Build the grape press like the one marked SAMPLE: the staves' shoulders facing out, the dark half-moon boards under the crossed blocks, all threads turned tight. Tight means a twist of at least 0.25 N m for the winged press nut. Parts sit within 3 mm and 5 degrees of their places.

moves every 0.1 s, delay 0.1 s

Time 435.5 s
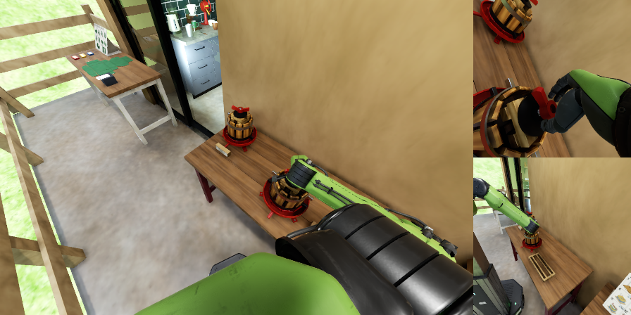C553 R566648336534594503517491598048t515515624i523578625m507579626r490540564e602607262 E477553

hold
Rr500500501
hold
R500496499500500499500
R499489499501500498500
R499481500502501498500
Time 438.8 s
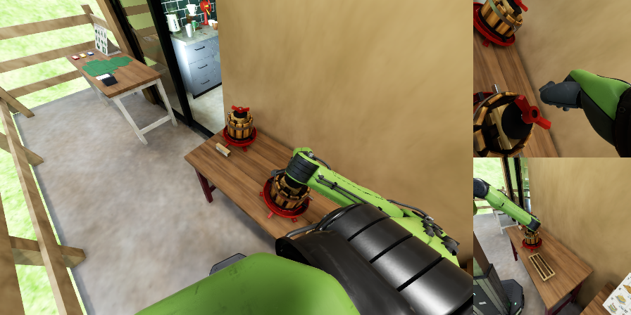C553 R566636336540591506518485597000t533558586i517553626m505545585r489543583e603605267 E477553

Rt489487495i500496499m501498493r501497484
Rt495498497i500497499m501500496r500499494
R500498500t498499498i500497499m500500497
R500492500e499492500
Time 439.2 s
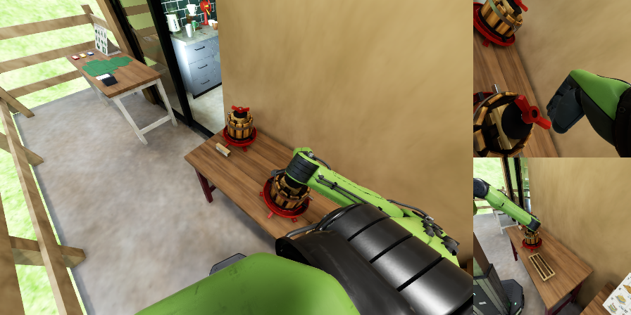C553 R566636336540591506518485597000t522545581i517549625m506544575r490540567e603605267 E477553

R500483500t499499499m500500499e499483500
R500477500e500477500
R500478499e500477500
R500484500e500483500
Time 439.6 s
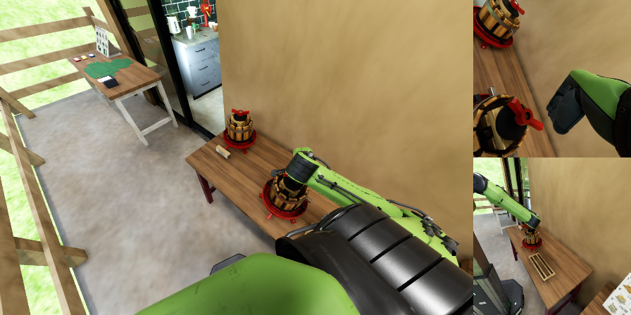C553 R566636336540591506518485597000t521544581i517548625m506544574r490540566e603605267 E477553

hold
hold
R500500500
hold
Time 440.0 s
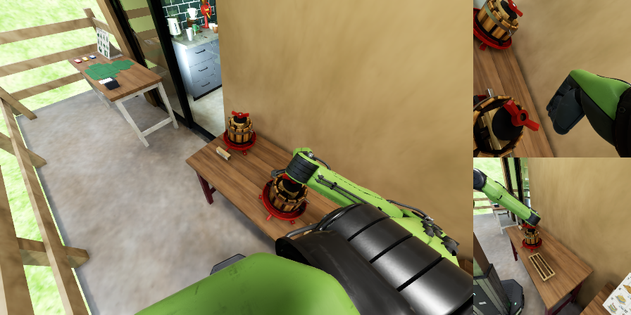C553 R566636336540591506518486597000t521544581i517548625m506544574r490540566e603605267 E477553

hold
R501502501502502502500
R503506503503504504500
R506509505505506507500
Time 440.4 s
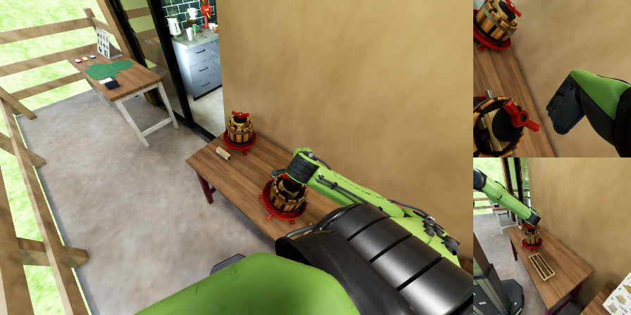C553 R567637337538592507521484596000t521544581i517548625m506544574r490540566e604604267 E477553

R507511506507507509500
R508513507508507510500
R508514507508508511500
R508514506508508512500
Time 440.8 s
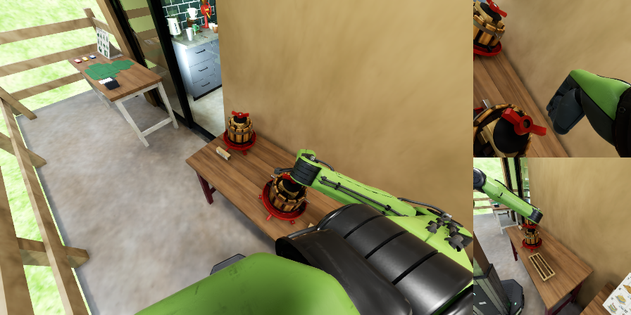C553 R569642340526596513534478592000t521544581i517548625m506544574r490540566e609597266 E477553

R508514505507508513500
R507513504506507512500
R506511504505507510500
R505508503504505508500
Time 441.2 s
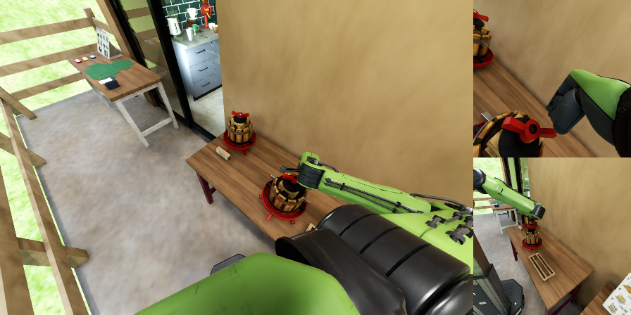C553 R572648342512597520547477585000t521544581i517548625m506544574r490540566e613590266 E477553

R503505502503504506500
R501503500
R500501500
R500500500500500500500
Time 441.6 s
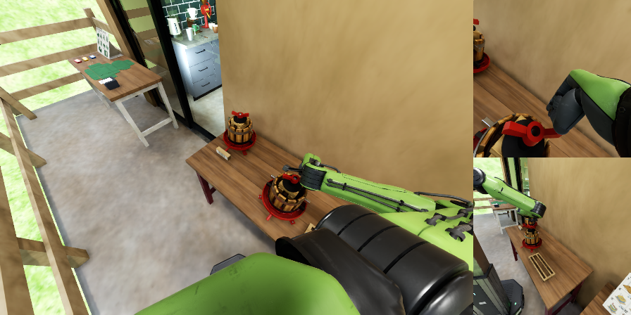C553 R573649343507597522551478583000t521544581i517548625m506544574r490540566e613588267 E477553

hold
R500500500500499500500
R501501500500497500500
R503505499499495500500
R507516497497498502500
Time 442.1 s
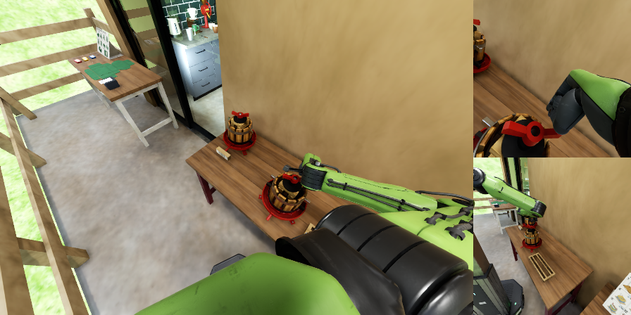C553 R573650343506597522549478584000t521544581i517548625m506544574r490540566e615584268 E477553

R511525494496503503500
R512520486497509503500
R508509477498511502500
R499502469497511502500
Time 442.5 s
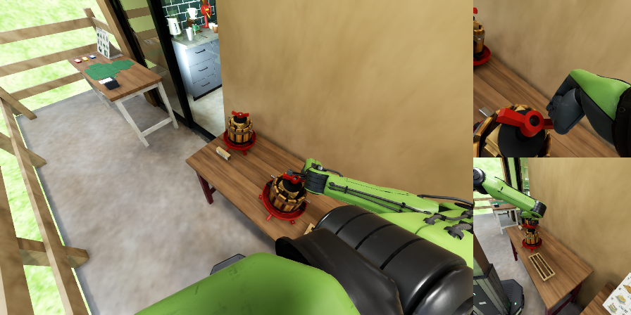C553 R577657339504598518555483582000t521544581i517548625m506544574r490540566e615586264 E477553

R489501465496508503500
R480500470495500503500
R476500479495492503500
R476501489496487502500i500498499
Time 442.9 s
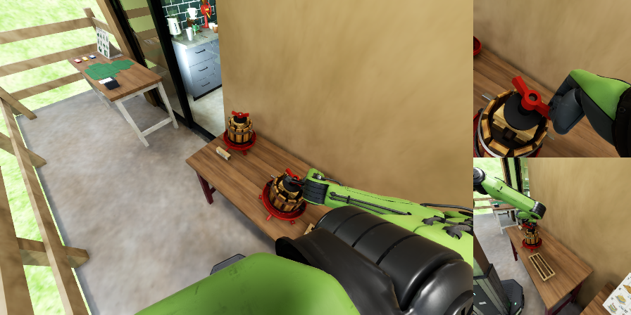C553 R572657326501599512560489579000t521544581i517550625m506544574r490540566e614589259 E477553

R479501496497485501500i500497499
R481500501498485500500
R483500503499485499500i500499500
R485500505500485499500i500497499
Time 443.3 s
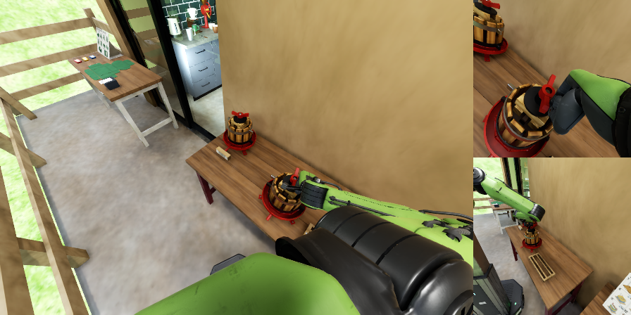C553 R564658325498600509543493590000t521544581i517548625m506544574r490540566e613591257 E477553

R486500507501485499500i500498499
R487500510502485499500
R488500513503485499500
R490501518504486499500i500498499
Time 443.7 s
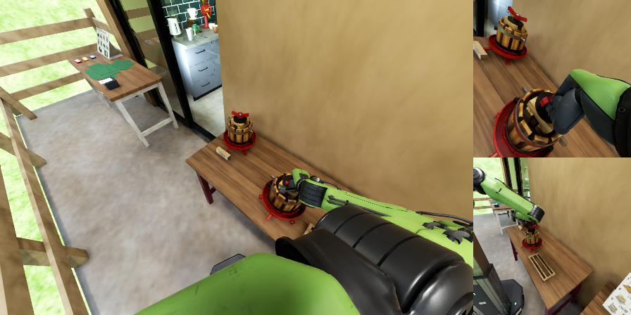C553 R558658328498599510522491597000t521544581i518546624m506544574r490540566e613592258 E477553

R493501523505487500500i500499500
R500500530506492500500i500499500
R509500534506498500500
R518500531504505501500i499503501
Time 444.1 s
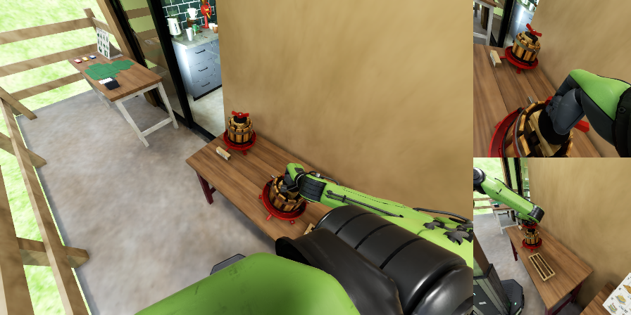C553 R557658339497598517508483598000t521544580i518544623m506544574r490540566e612594261 E477553

R523501523502511501500
R524500513501515500500i499504501
R523500505500516500500
R521499499499515500500
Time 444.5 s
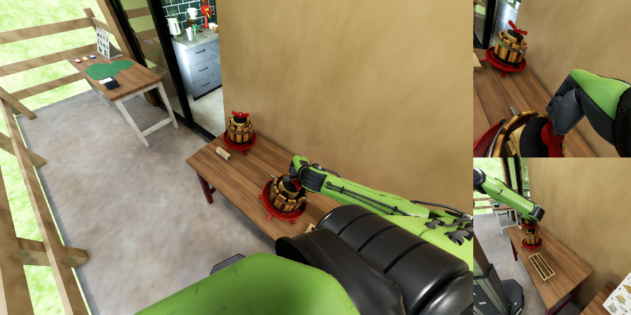C553 R566658346499598520523481595000t521544580i518545624m506544574r490540566e612592263 E477553

R519500494499515500500i499504501
R517500491499515501500
R516500487499515501500
R514500482499515500500i499505501
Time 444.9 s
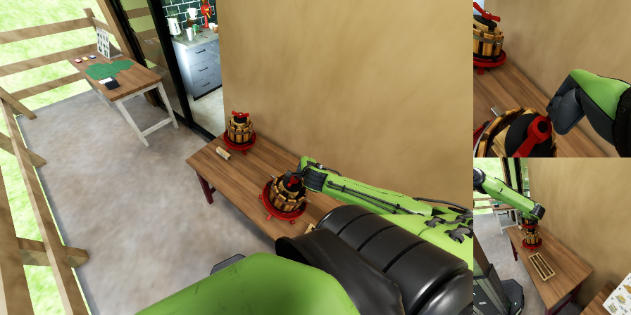C553 R574658344502598519543482589000t521544580i518546624m506544574r490540566e614589264 E477553

R510500478499515501500
R503500471498513502500i499505502
R495500465497511502500i499505502
R485500467495503502500
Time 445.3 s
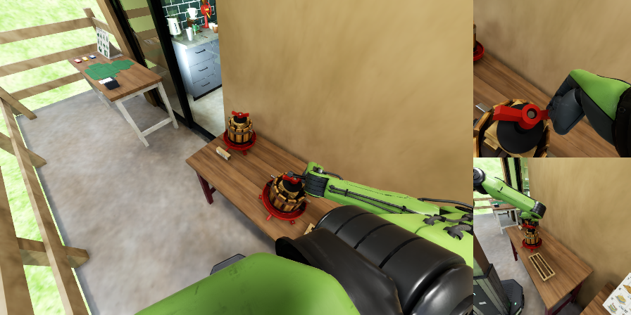C553 R577658334503599516560485579000t521544580i517550625m506544574r490540566e615588261 E477553

R477501474495495503500
R476501484496489502500i500499500
R478501493497486501500i500498499
R481501499498485500500i500498499
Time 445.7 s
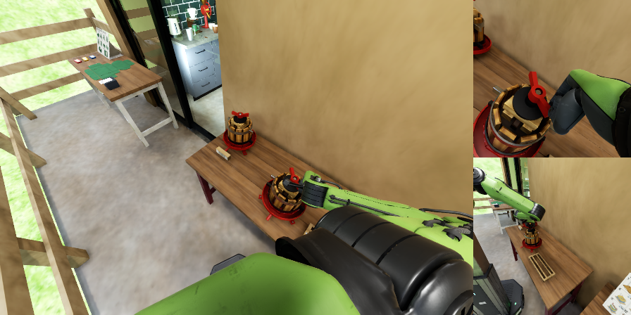C553 R569658325500600510554492584000t521544580i516552626m506544574r490540566e614590258 E477553

R483501502499485500500i500499500
R484500504500485500500
R485500506501485499500
R486500508501485499500i500498499
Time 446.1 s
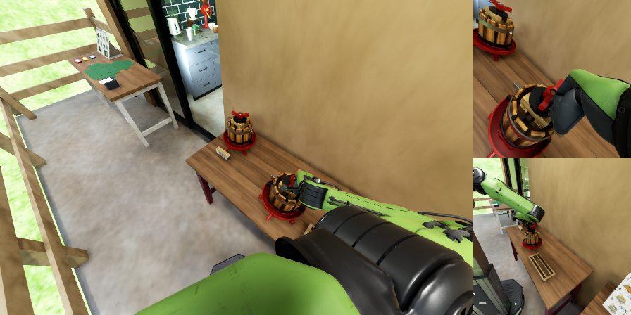C553 R562658326498600508535493593000t521544580i516552626m506544574r490540566e613592257 E477553

R488500509502486499500i501497499
R493500506501491499500i501497499
R497500503i500501500
Ri500499500
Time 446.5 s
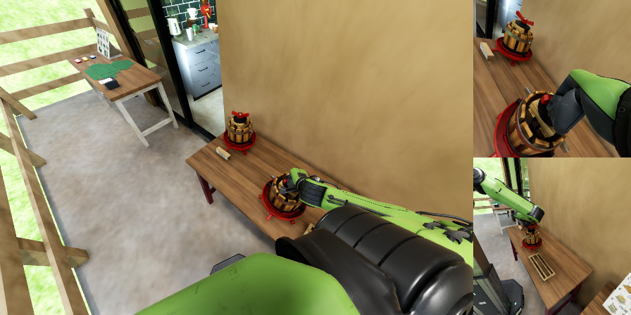C553 R558658328499600510520491598000t521544580i517549625m506544574r490540566e613593257 E477553

hold
R499500501500499500500
R496500507502494500500i500498499
R494500515503489500500i500499500
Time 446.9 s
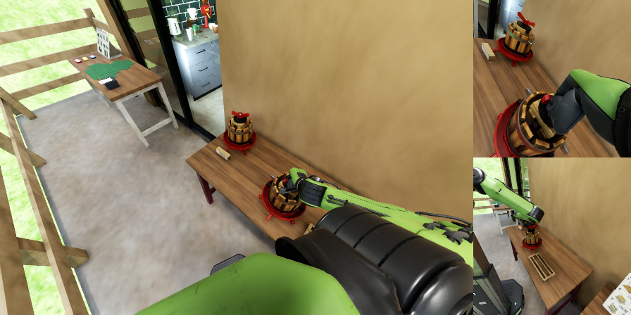C553 R558658329498599510518490598000t521544580i517548625m506544574r490540566e613593257 E477553

R495500525506488500500
R500501532507492500500i500499500
R510501533506500501500i500501500
R519501529504508501500
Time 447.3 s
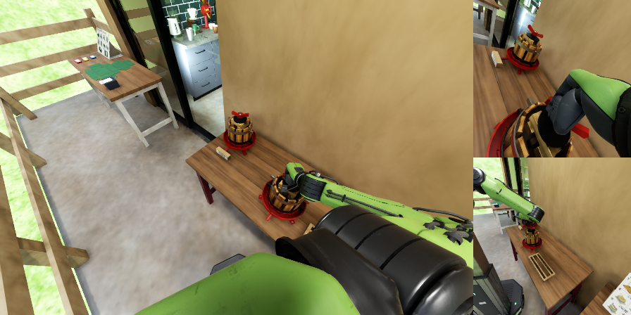C553 R557659340497598518505483598000t521544580i518545624m506544574r490540566e612594261 E477553

R524500520502513500500i499503501
R524500511500515500500i499503501
R522499503499515500500
R520500499499515500500i499504501
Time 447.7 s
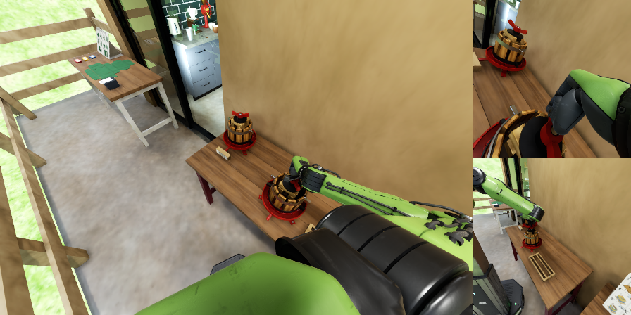C553 R567659346499598520523481595000t521544580i517546624m506544574r490540566e612592263 E477553

R518500494499515500500
R517500491499515501500
R515499486499515501500i499504501
R514500482499515500500i499505502
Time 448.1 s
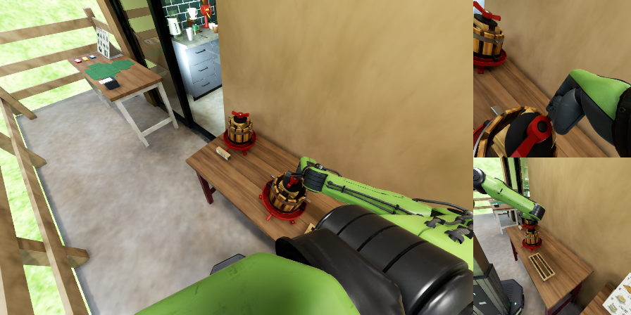C553 R574659344502598518543483589000t521544580i517546624m506544574r490540566e613590264 E477553

R509500477498515501500
R504501472498514502500
R494500468497509503500
R485500467496503503500i500498500
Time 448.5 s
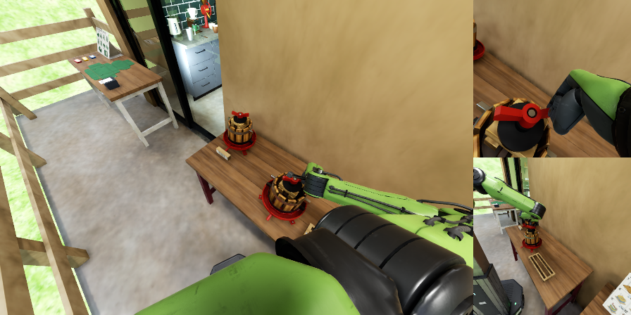C553 R577659334503599516560486579000t521544580i516552626m506544574r490540566e614588261 E477553

R479500474495496502500
R477501484496490502500i501496499
R478501493497486501500i500497499
R480501498498485500500i500498499
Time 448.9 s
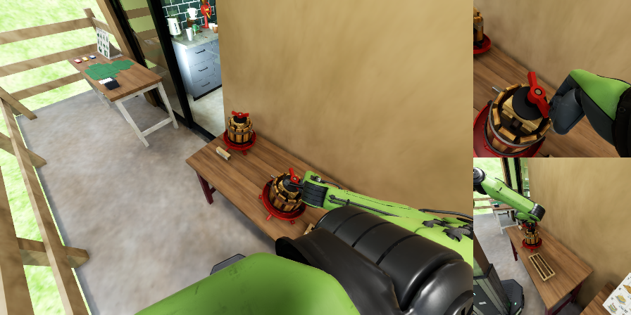C553 R569659325499599510554492584000t521544580i517550625m506544574r490540566e614591257 E477553

R483501501499485499500i500497499
R485501503499485499500
R486500505500485499500i500501500
R487500507501485499500i500498499
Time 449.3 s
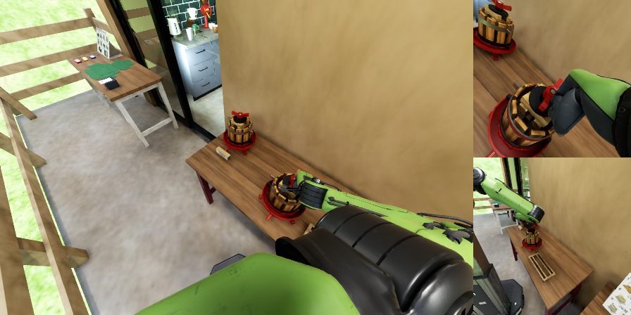C553 R562659325499600508535493593000t521544580i517548625m506544574r490540566e613593256 E477553

R488500510502485499500i500497499
R488500512503485499500i500501501
R489500516504485500500i500501500
R492500520505487500500i500499500
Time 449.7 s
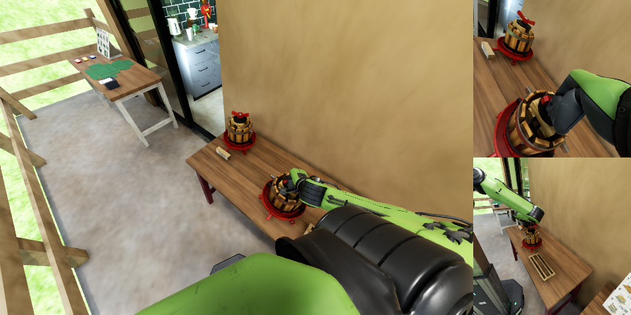C553 R557659330498599511514490598000t521544580i517548624m506544574r490540566e613593257 E477553

R499500528506491500500
R507501534507496501500
R516501532505504501500i500502501
R522501525502511501500
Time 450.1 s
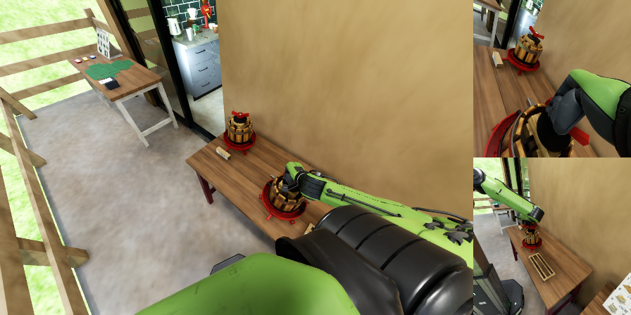C553 R558659341496598518504482598000t521544580i518544623m506544574r490540566e612593261 E477553

R524500515501515500500i499503501
R523500506500515500500i499503501
R520499500499515500500
R519500496499515500500i499503501
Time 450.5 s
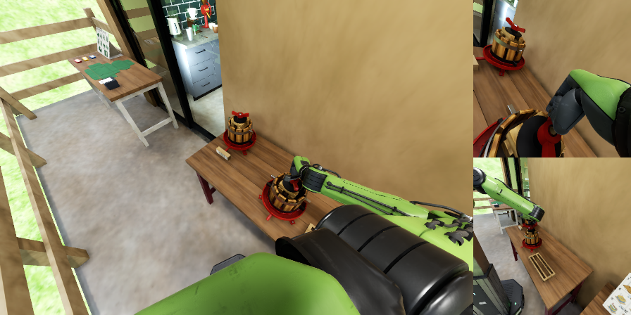C553 R568660346499598519523481595000t521544580i517547624m506544574r490540566e612592263 E477553

R517500493499515501500
R516500490499515501500
R513500486499515500500
R511500483499515500500
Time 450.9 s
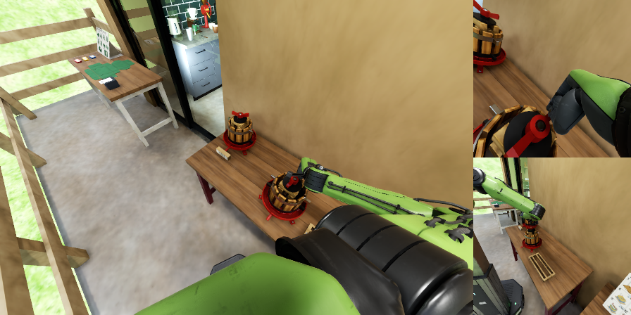C553 R575660343502598518544483588000t521544580i517549625m506544574r490540566e613590263 E477553

R508500482499512501500
R505500484499509501500
R503500490
Ri500499500
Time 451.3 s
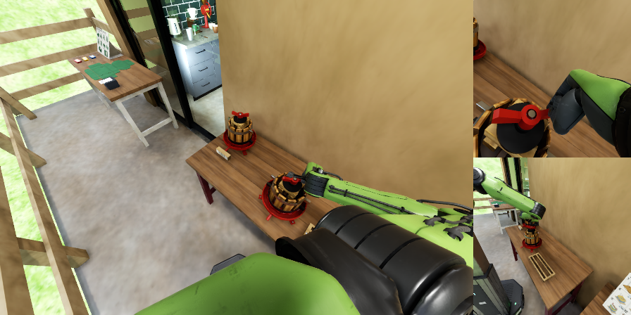C553 R578660337503599516557485581000t521544580i517550625m506544574r490540566e614589262 E477553

hold
Ri500498499
R499500498500501500500
R497500489499504501500i500498499
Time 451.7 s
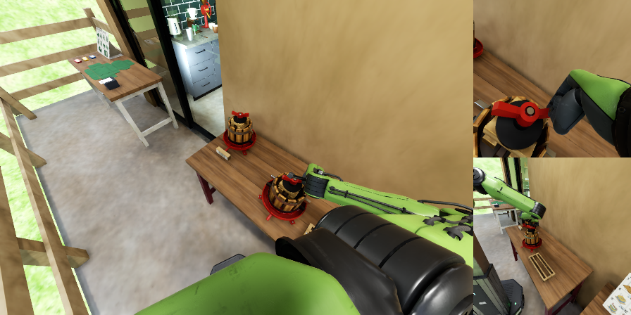C553 R578660336504599516557485580000t521544580i517549625m506544574r490540566e614589262 E477553

R494500480498506502500i501496499
R486500474496502502500
R478500474495496503500i501495498
R476500481496491502500i500497499
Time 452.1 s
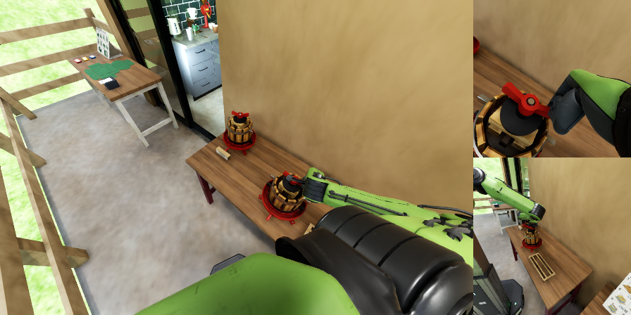C553 R574660328502599512561489579000t521544580i517548625m506544574r490540566e613591258 E477553

R479500490497487501500
R481501497498485500500i500497499
R483501500499485500500i500498499
R484500503500485500500
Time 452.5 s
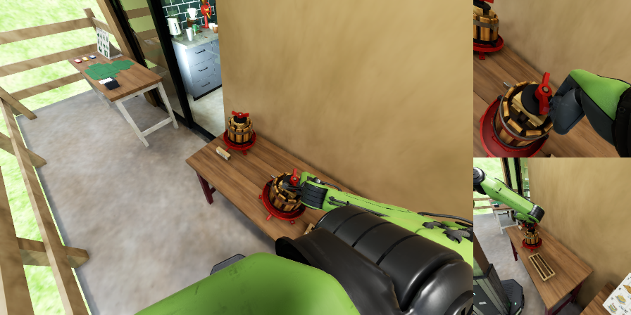C553 R566660324499600508546494589000t521544580i517546624m506544574r490540566e613592256 E477553

R486500505500485499500i500501500
R487500506501485499500
R488500508502485499500i500501500
R488500511502485499500i499502501
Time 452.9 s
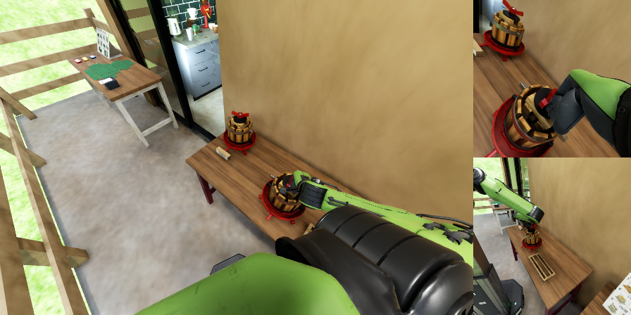C553 R560660327498600508526493596000t521544580i518546624m506544574r490540566e613592257 E477553

R489500514503486499500i499503501
R491501519505486500500
R494501525506488500500i500499499
R503500531506494501500
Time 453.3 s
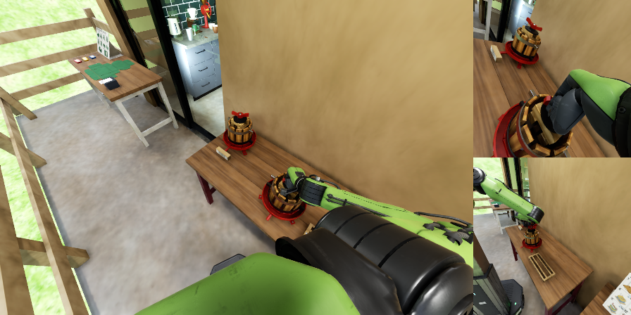C553 R556660333497599513506487599000t521544580i517546624m506544574r490540566e612594258 E477553

R513500534506501501500
R521500529504508501500i500502500
R523501519501513501500
R523500509500515500500i499503500
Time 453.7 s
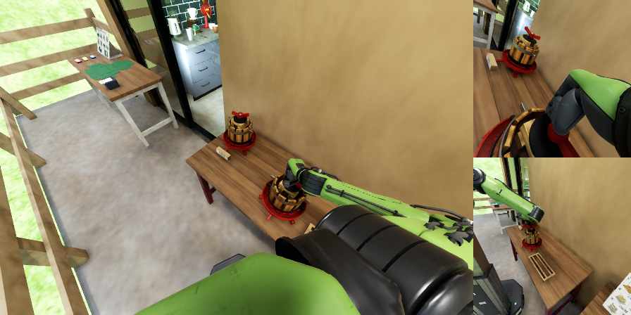C553 R562660345496598520510481598000t521544580i518544623m506544574r490540566e612593262 E477553

R521500503499515500500
R519500498499515500500i499504501
R517500495499515500500i499505501
R515500493499514500500
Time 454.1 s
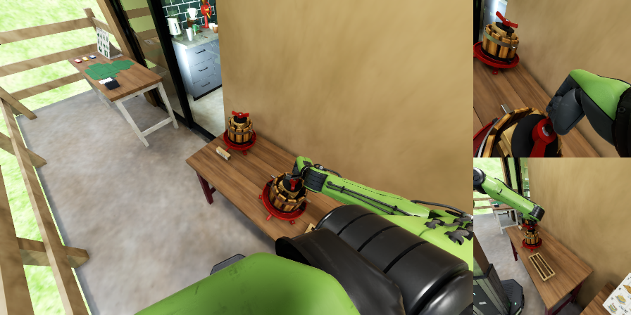C553 R571660346500598519530482594000t521543580i518545623m506544574r490540566e612592263 E477553

R512500491499512500500i499506501
R510500490499510500500
R508500490499509500500i499506502
R506500491499508501500i499506502
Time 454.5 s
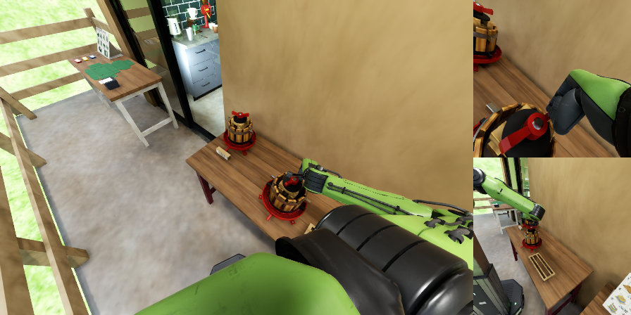C553 R575660342503598517545484588000t521544580i517547624m506544574r490540566e613591263 E477553

R504500491500507501500i499506501
R503500491499505500500i499502500
R503500492499505500500
R502500492499505500500
